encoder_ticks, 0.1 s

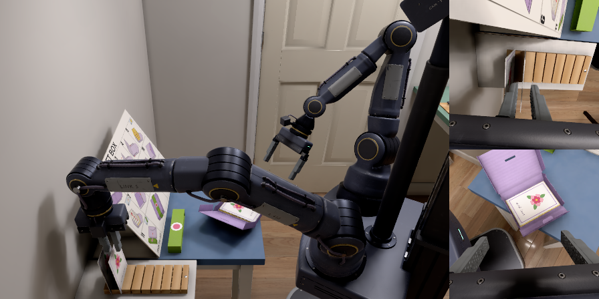R joints 23 8 43 137 3 21 -52, 323 -50 141, 22 52 -83, 92 -39 0, 110. L joints 27 44 5 48 -21 86 -79, 540 484 143, -8 -5 -100, -85 -52 9, 18. Torso joints 471. Base. Camera -30 903 880, 42 -71 -56, -86 -52 1
2308,2144,2543,3607,2077,2284,1454,110,2352,2545,2108,2595,1805,3027,1145,18,471,0,0,2048

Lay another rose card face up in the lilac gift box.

2308,2144,2542,3607,2076,2284,1455,110,2357,2532,2107,2651,1802,2971,1156,18,471,0,0,2048
